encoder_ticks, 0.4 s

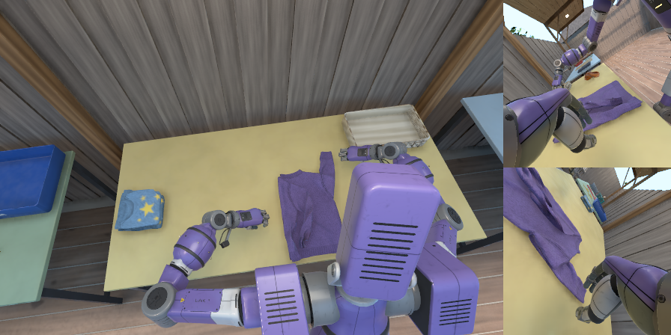R joints 72 44 -40 75 88 -59 -80, 622 -237 874, 42 -1 -91, 17 98 7, 37, tips 15 21 125, 21 73 125, 4 72 125, -12 73 121. L joints 33 81 -27 120 120 -48 -68, 357 208 903, 4 -26 -97, -17 95 -26, 21, tips 15 -29 124, 21 -65 125, 4 -65 125, -13 -65 122. Torso joints 428. Base. Camera 37 216 1943, 49 0 -87, -11 -99 -6
2862,2543,1596,2898,3044,1375,1143,37,15,21,125,21,73,125,4,72,125,-12,73,121,2427,2965,1746,3418,3419,1503,1270,21,15,-29,124,21,-65,125,4,-65,125,-13,-65,122,428,0,0,2048

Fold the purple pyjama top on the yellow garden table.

2929,2410,1548,2755,2931,1435,1212,26,15,31,122,21,66,124,4,67,124,-12,71,121,2426,2965,1747,3417,3420,1503,1268,21,15,-28,124,21,-65,125,4,-65,125,-13,-65,122,428,0,0,2048
